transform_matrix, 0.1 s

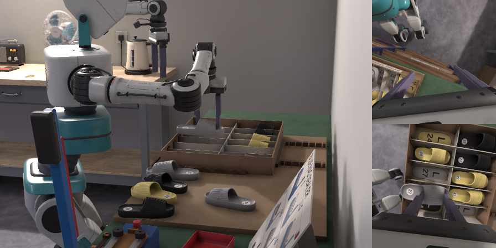R 472 -128 127, 6 10 -99, 87 -50 1, 61. L 393 272 250, 0 0 -100, 0 100 0, 128. Base. Camera -129 -1939 626, 27 93 -26, 96 -28 -1
right matrix: 0.493 0.868 0.064 0.472 0.862 -0.497 0.102 -0.128 0.121 0.005 -0.993 0.127; gripper: 0.061
left matrix: -1.000 -0.001 0.002 0.393 -0.001 1.000 0.000 0.272 -0.002 0.000 -1.000 0.250; gripper: 0.128
base: 0.000 0.000 0.000

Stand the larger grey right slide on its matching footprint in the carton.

right matrix: 0.493 0.868 0.064 0.473 0.862 -0.497 0.102 -0.129 0.120 0.005 -0.993 0.125; gripper: 0.055
left matrix: -1.000 -0.001 0.001 0.393 -0.001 1.000 0.000 0.272 -0.001 0.000 -1.000 0.250
